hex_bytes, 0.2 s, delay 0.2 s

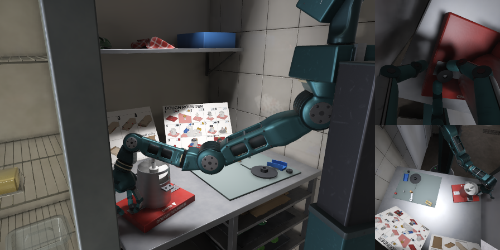R -214 545 785, 11 99 8, 81 -14 57, 39, tips 0 -28 153, 24 14 152, -24 14 152. Base. Camera 601, 0 29 96, 100 1 0

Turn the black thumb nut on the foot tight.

89E8C2814800800800BBF800800800800800800800800800800800800
